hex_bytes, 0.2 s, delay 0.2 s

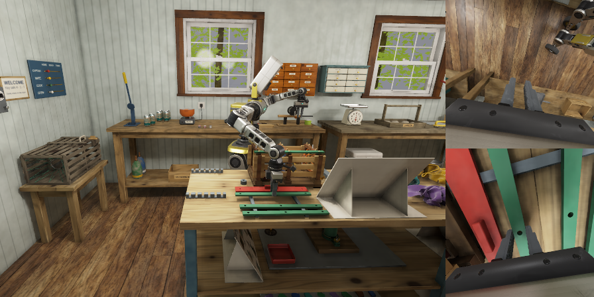R 260 546 1097, 0 100 0, 4 0 -100, 25. L 670 311 2089, 0 100 0, -100 0 -3, 19. Base. Camera 1403, 0 28 96, 100 -1 0

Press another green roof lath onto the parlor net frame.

85776E588800800800FF5800800800800800800D40800800800
